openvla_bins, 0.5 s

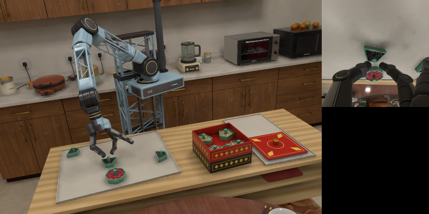R -265 222 1333, 28 95 14, 91 -31 27, 20, tips 0 -23 176, 30 125 157, 0 21 178, -30 125 157. Base. Camera 782, -9 -92 -39

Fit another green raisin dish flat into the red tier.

129 146 135 128 128 128 34 128 128 128 128 128 128 128 128 128 128 128 128 128 128 128
